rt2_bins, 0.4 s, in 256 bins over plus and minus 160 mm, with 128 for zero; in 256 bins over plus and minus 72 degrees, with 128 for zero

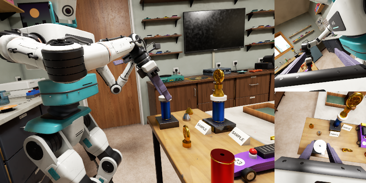R 523 -7 876, 43 19 -88, 41 -91 0, 55. L 302 146 1067, 0 -100 -7, -91 3 -40, 128. Camera 586 -629 1031, -28 94 -20, 96 27 -10

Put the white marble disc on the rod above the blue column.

0 128 128 128 128 128 128 116 128 128 128 128 128 128 0
